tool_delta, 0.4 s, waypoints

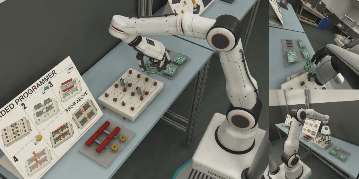R 77 1027 1151, 1 100 3, 99 -2 12, 49, tips 22 30 177, 34 99 178, 9 100 178, -14 58 87, -30 57 79. Base. Camera 1121, 0 71 70, 100 0 0

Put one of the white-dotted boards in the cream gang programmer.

R456478500500497556485t500504499i500497500m500498500r500500500l501499501 B500500500
